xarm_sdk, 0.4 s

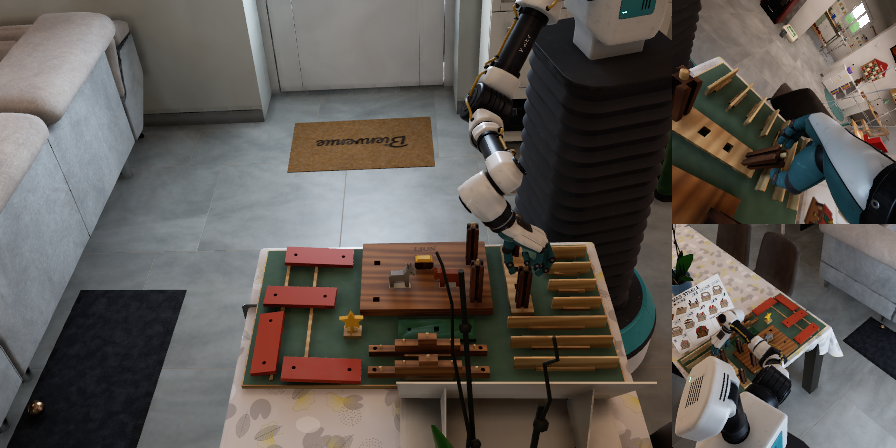R 484 -407 142, 17 -4 -98, 24 97 0, 38, tips 15 20 124, 24 73 125, 7 74 125, -10 40 66, -21 39 59. Base. Camera 1486 -908 1254, -75 8 -66, 18 98 -9
arm.set_servo_cartesian([483.7, -407.0, 142.1, -179.9, 10.2, 166.4])
arm.set_gripper_position(338)
arm.move_thumb(14.6, 20.2, 124.0)
arm.move_index(23.8, 73.1, 125.1)
arm.move_middle(6.7, 73.6, 125.1)
arm.move_ring(-9.6, 40.5, 65.8)
arm.move_little(-21.4, 38.8, 59.5)
base.move(0.0, 0.0, 0.0)

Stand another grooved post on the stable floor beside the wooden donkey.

arm.set_servo_cartesian([483.7, -406.4, 130.1, -179.9, 10.3, 166.4])
arm.set_gripper_position(327)
arm.move_thumb(14.7, 22.6, 124.0)
arm.move_index(23.8, 71.1, 125.1)
arm.move_middle(6.6, 71.1, 125.0)
arm.move_ring(-9.7, 40.4, 65.4)
arm.move_little(-21.0, 39.3, 59.1)
base.move(0.1, 0.2, 0.0)
